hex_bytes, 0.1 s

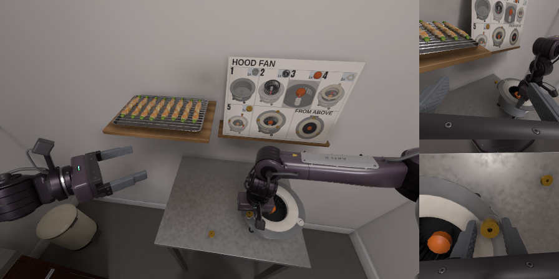R 150 619 242, 0 100 0, -100 0 5, 34. L -193 330 258, 80 22 56, 60 -14 -79, 110. Base. Head 0 44. Camera 776, 0 70 72, 100 0 0

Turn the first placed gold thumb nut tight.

7FA8017FC8038015A5AFE8007FB804800800800000800800800800800
